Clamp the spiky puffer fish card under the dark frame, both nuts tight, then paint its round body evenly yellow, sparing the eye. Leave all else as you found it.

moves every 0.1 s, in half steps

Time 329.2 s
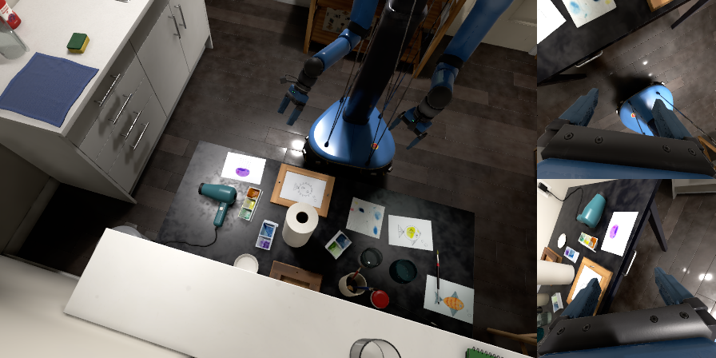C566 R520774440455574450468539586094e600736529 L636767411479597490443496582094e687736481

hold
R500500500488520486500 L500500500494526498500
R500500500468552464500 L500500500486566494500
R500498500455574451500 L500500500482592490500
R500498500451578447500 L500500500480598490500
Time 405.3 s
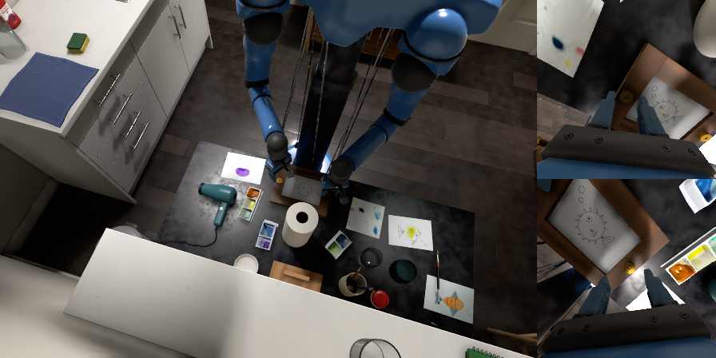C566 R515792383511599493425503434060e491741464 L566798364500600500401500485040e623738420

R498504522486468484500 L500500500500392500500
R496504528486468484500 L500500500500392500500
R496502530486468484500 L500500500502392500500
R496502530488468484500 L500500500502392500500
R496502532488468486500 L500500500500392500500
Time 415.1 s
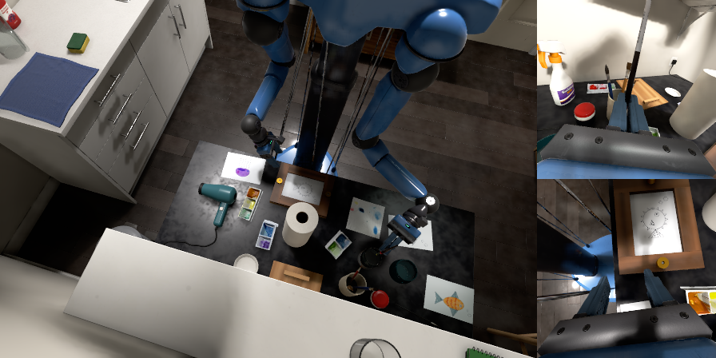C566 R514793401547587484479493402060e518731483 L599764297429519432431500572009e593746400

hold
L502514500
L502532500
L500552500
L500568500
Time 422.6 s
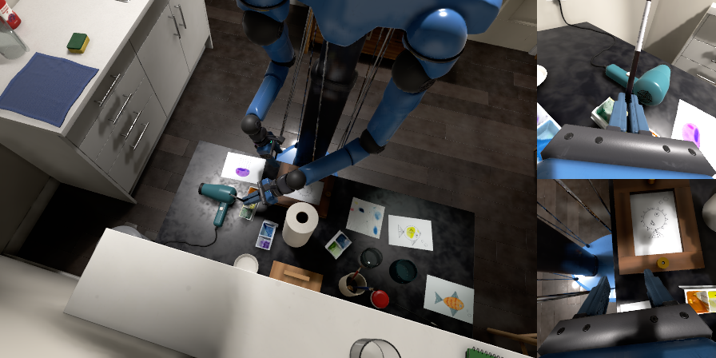C566 R514793401547587484479493402060e518730483 L479794353415549480477500597009e600746396

L498498496
L506498516
L510500524
L508498522
L500500504
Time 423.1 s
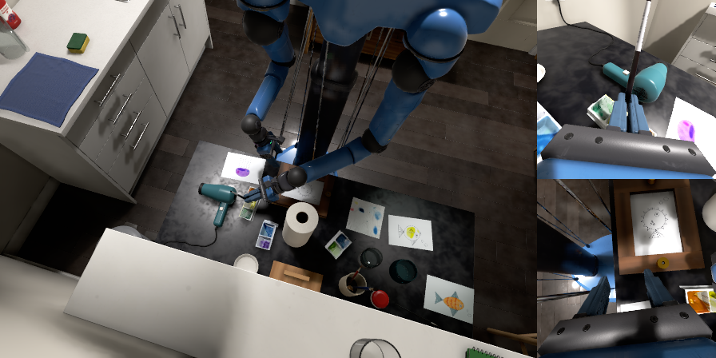C566 R514793401547587484479493402060e518730483 L480794356415549480477500597009e602746397

L494502484
L490500476
L492498480
L500498496
L506500514
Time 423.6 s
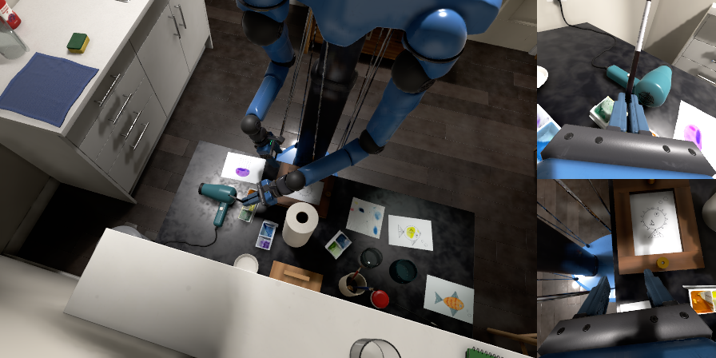C566 R514793401547587484479493402060e518730483 L479794353415549480477500597009e599746396

L510500524
L508498522
L500500504
L494502486
L492500476
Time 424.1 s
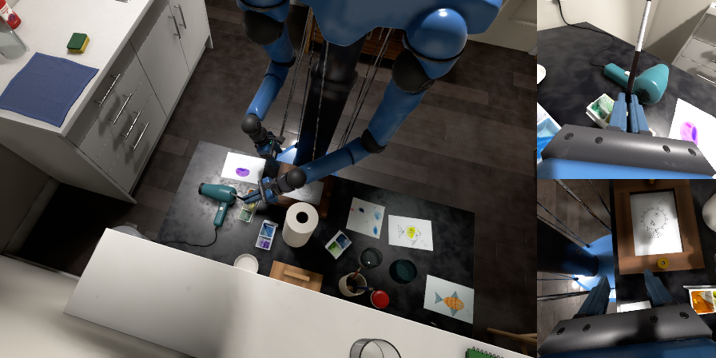C566 R514793401547587484479493402060e518730483 L479794354415549480477500597009e601746396

L492500478
L498498496
L506500516
L510500524
L508498522
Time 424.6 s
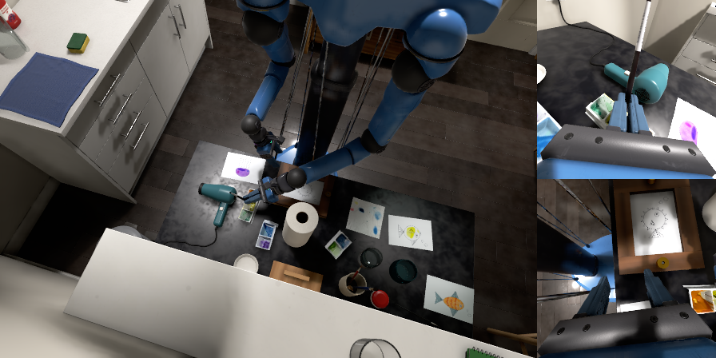C566 R514793401547587484479493402060e518730483 L479794355415549480477500597009e601746396

L500500504
L494500486
L494492486
L498480494
L502464500
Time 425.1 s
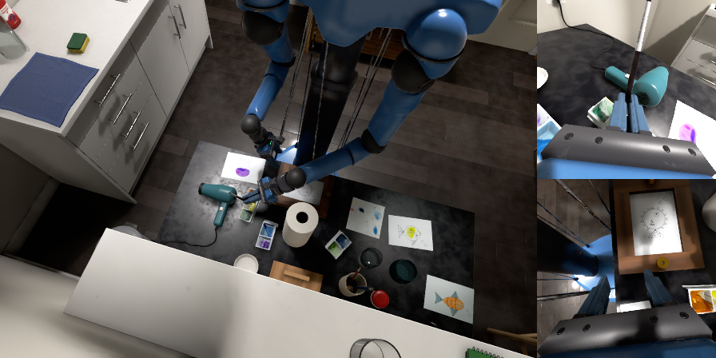C566 R514793401547587484479493402060e518730483 L479792354415549480477500597009e601746396

L506454504
L522444516500508504500
L544442529500518506500
L567460539500526508500
R502500496500500498500 L583482545500530510500
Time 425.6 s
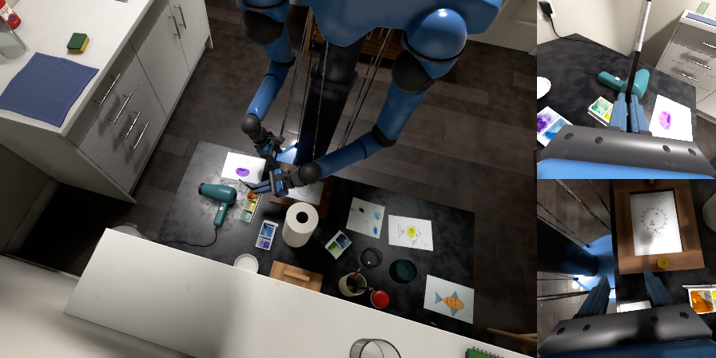C566 R514793401547587484479493402060e518730483 L488779360412546490489499599009e611745402

R506498474498502484500 L591492543502532512500
R511496448496506470500 L590492537502534512500
R519496434496508466500 L586494529502536510500
R529496434494508464500 L582496525504536508500
R537496440494506464500 L584496523504534510500
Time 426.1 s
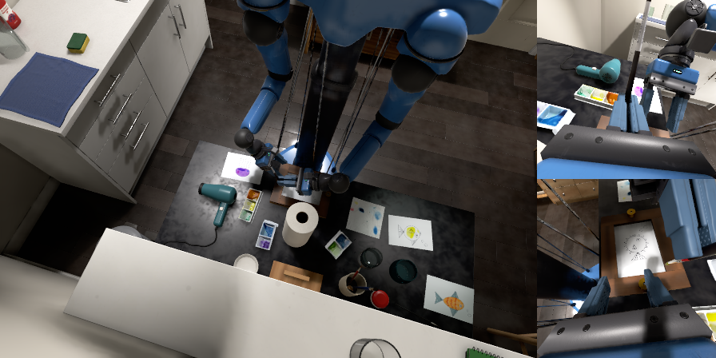C566 R518792388566572478473496404060e515737471 L513777369409537520520498598009e616741418

R539500445494506464500 L588496521502534510500
R539518451496506466500 L592500521502534510500
R535538460496506470500 L592508519502534510500
R522542478498502482500 L578534515502528510500
R506536494 L558556509502520508500
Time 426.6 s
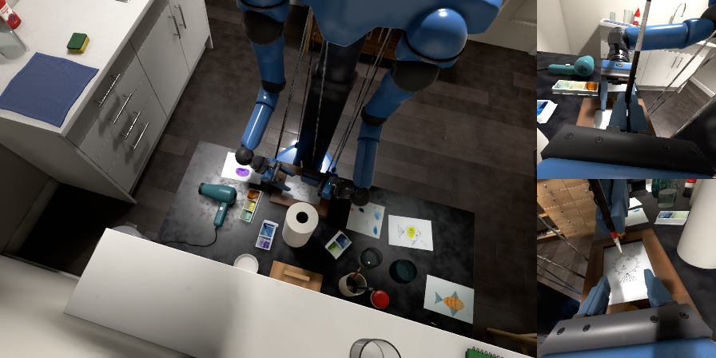C566 R527798376582550473469500405060e508742462 L536779374415527546548500588009e603741422

R500528500 L532542506502512504500
R500520500 L512518504
R500514502
R500510502
R500508500
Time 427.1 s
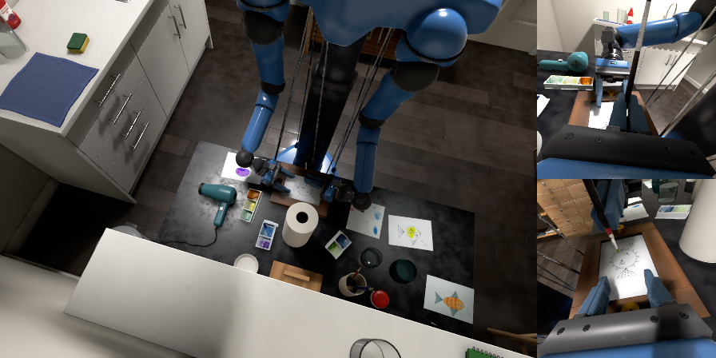C566 R528803376582550473469500405060e507742460 L541785375417525550552501585009e601742420

R500508500 L500500498
hold
hold
hold
hold
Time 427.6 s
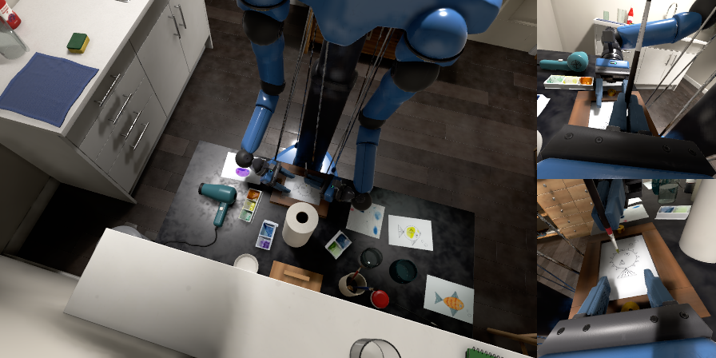C566 R527803376583549473469500405060e507742459 L541785375417525550552500585009e601742420

hold
L498500498
hold
L500500498
hold
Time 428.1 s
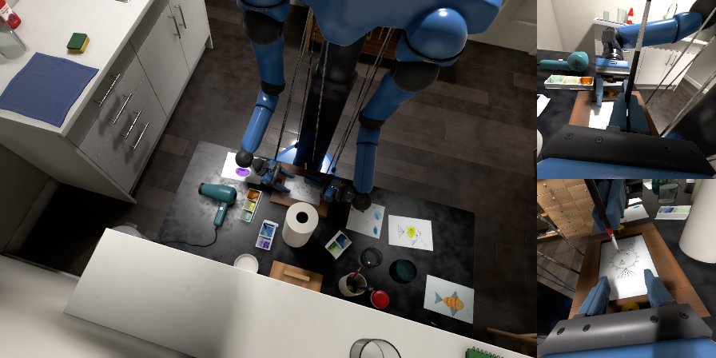C566 R527803376583549473469500405060e507742459 L541785375417525550552500585009e601742419

hold
L486506498494500488500
L472512498488500478500
L470514498486500478500
L476516498488500482500
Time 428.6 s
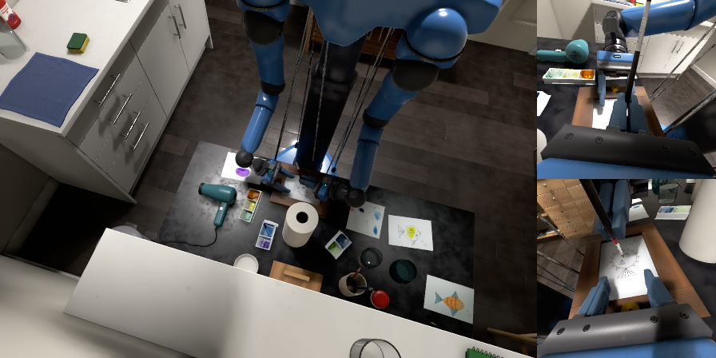C566 R527803376583549473469500405060e507742459 L536787375422539548553500585009e605742420

L486514498494500490500
L496512498498498496500
L500508498
hold
hold
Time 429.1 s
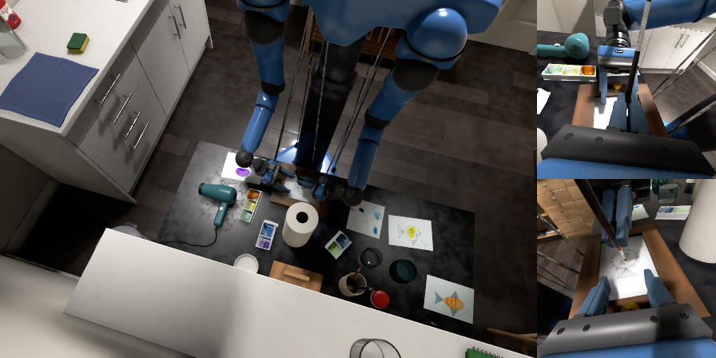C566 R527803376583549473469500405060e507742459 L534789375423544547552500585009e606742419

L500502502
L502502504
L506502504
L508502506
L508502506
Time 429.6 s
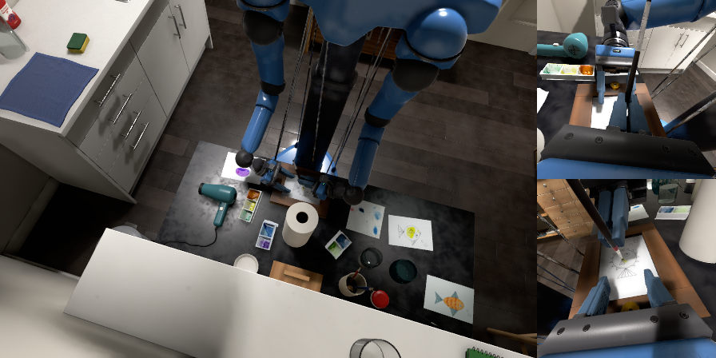C566 R527803376583549473469500405060e507742459 L535789376423544546552501585009e606742421

L510502506
L510502504
L506502502
L502502502
L498502502
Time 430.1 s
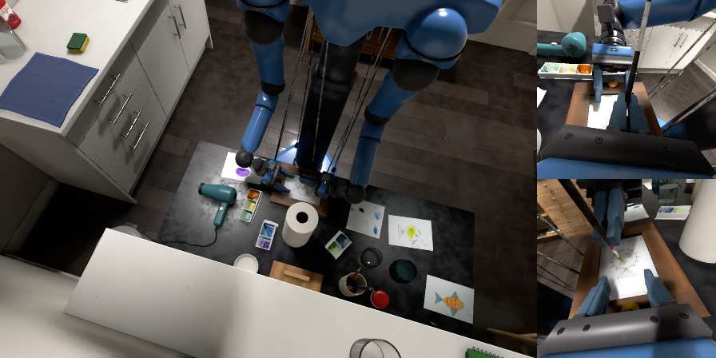C566 R527803376583549473469500405060e507742459 L537789377423544546552501585009e606741422

L494502502
L492502500
L492502498
L492502498
L492500496
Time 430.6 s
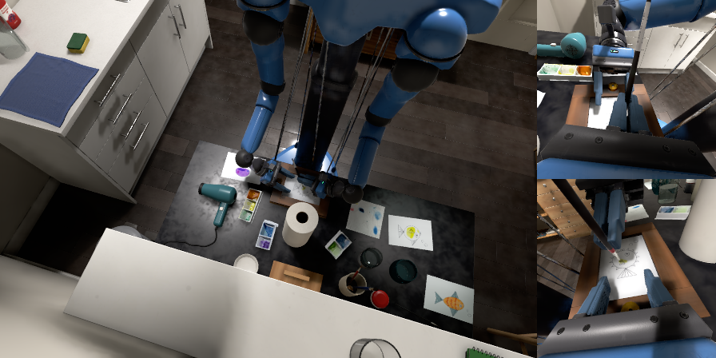C566 R527803376583549473469500405060e507742459 L535790378423544547552500585009e607741422

L492500494
L494500490
L496500488
L496500488
L498500486
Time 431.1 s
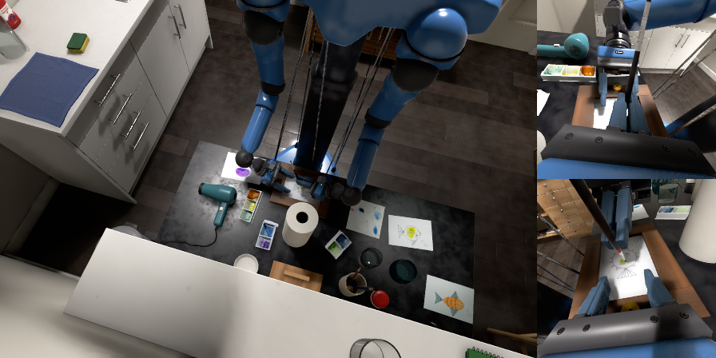C566 R527803376583549473469500405060e507742459 L533789375423544547552500585009e607742419

L502500486
L504500486
L504500490
L504502494
L504502498
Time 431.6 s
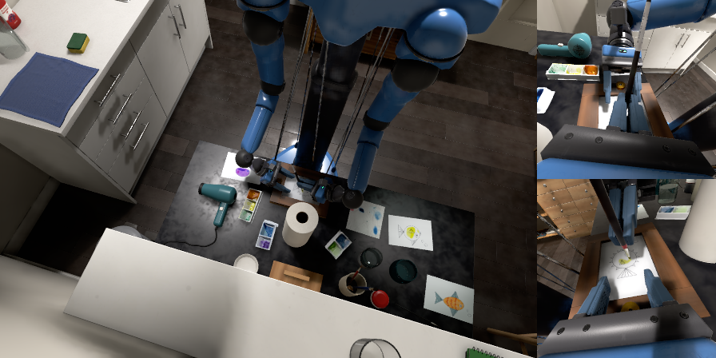C566 R527803376583549473469500405060e507742459 L534790373423544546552500585009e605743418

L504500504
L504500508
L506500512
L508500512
L510500510
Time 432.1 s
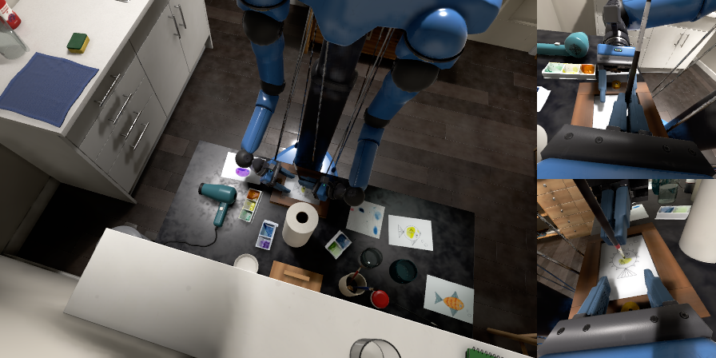C566 R527803376583549473469500405060e507742459 L536789375423544546552500585009e606742420

L512500510
L514500508
L512500504
L508500502
L506502502
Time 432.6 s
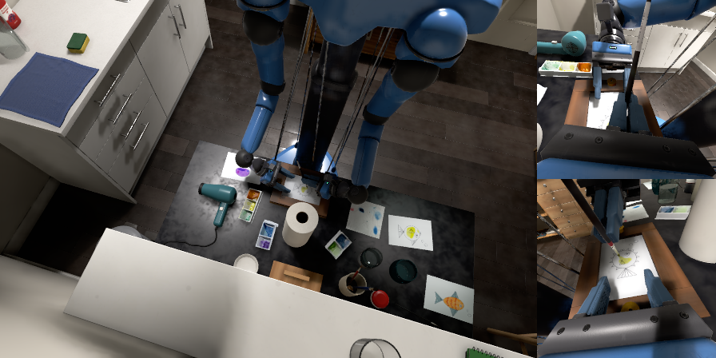C566 R527803376583549473469500405060e507742459 L539789377423544546552500585009e605741423

L502502502
L498500504
L492500504
L490500504
L488500506
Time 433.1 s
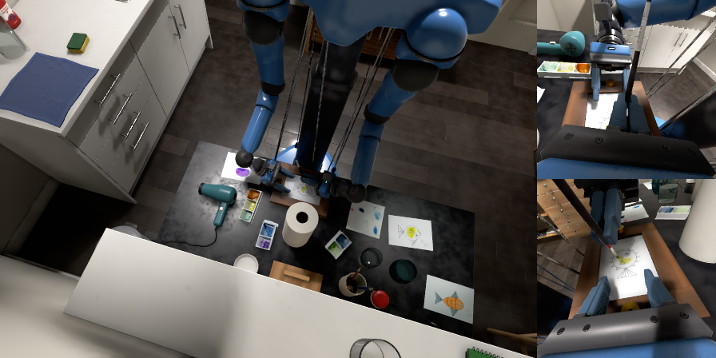C566 R527803376583549473469500405060e507742459 L538789378423544547552500585009e606741424

L486500504
L484500500
L486500498
L492494498
L502484494
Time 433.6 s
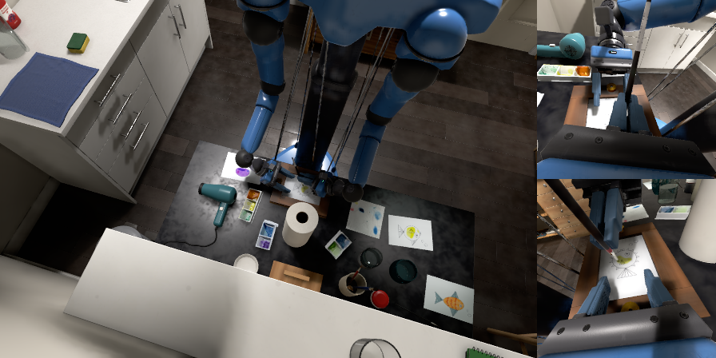C566 R527803376583549473469500405060e507742459 L535789379423544546552500585009e608741423

L526468474
L545456455
L534470466
L512490486
hold
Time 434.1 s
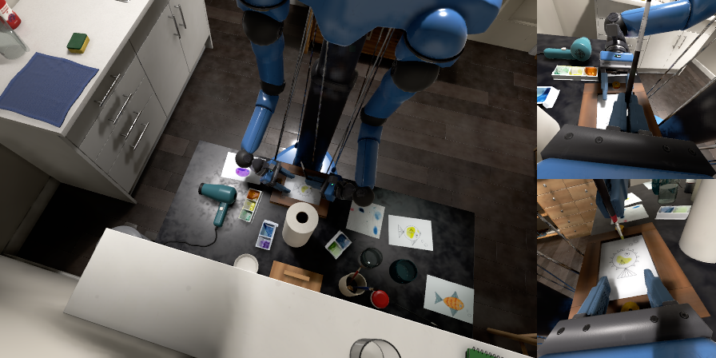C566 R527803376583549473469500405060e507742459 L542782372423544546552500585009e603742422

hold
L486512518
L476524534
L476530536
L480528528
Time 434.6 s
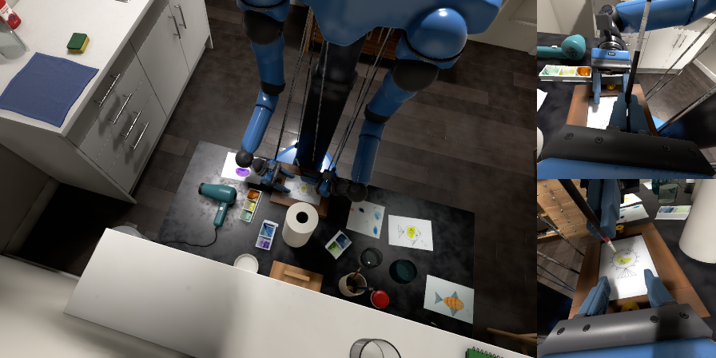C566 R527803376583549473469500405060e507742459 L537787379423544547552500585009e606741424

L488522516500500500500
L494514502
L490506492
L484502490
L484500486
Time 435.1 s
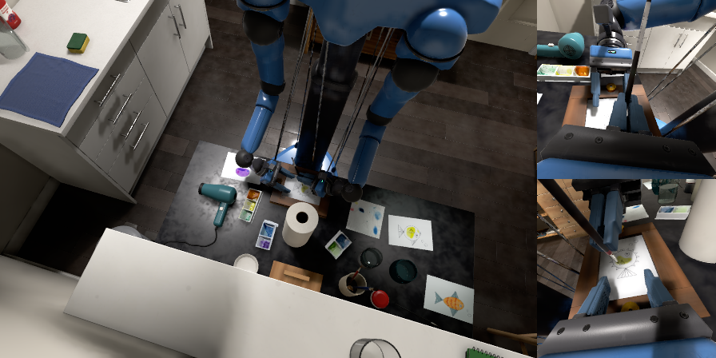C566 R527803376583549473469500405060e507742459 L534790379424544547552500585009e608741422

L486500484
L490500482
L494500482
L498500482
L502500480
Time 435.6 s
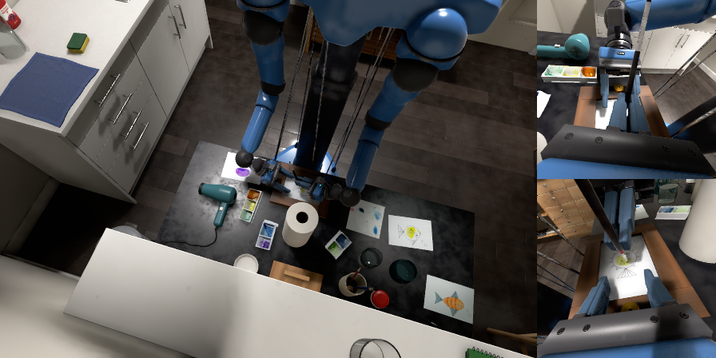C566 R527803376583549473469500405060e507742459 L532789374423544547552500585009e607742418

L506500482
L508500486
L510502488
L510502492
L508500496
